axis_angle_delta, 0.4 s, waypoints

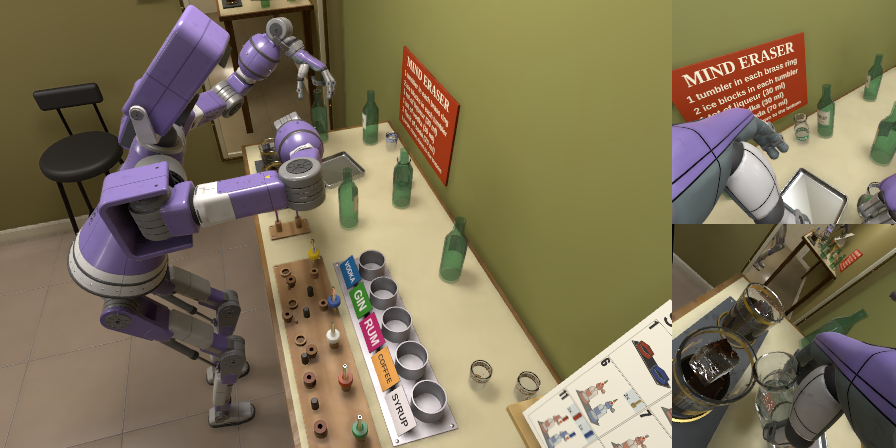R 436 179 119, 21 -2 -98, 8 100 0, 45, tips 15 17 124, 21 78 125, 4 76 125, -12 70 121. L 521 312 271, -12 -39 -91, -95 31 0, 74, tips 15 -2 124, 23 -91 126, 7 -91 126, -10 -40 66. Base. Camera 281 -986 956, 15 71 -69, 97 -25 -4

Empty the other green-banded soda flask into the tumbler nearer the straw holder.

right position: 0.2 0.0 0.4; rotation: -0.08 -1.00 0.00 9.7; gripper: 3.0; thumb: 0.2 3.2 -0.9; index: -0.1 -2.2 -0.5; middle: 0.1 -1.3 -0.3; ring: 0.0 0.0 0.0
left position: 0.0 0.0 0.0; gripper: 7.4; thumb: 0.0 0.1 0.0; index: 0.0 0.0 0.0; middle: 0.0 0.0 0.0; ring: 0.0 0.0 0.0
base: 0.0 0.0 0.0
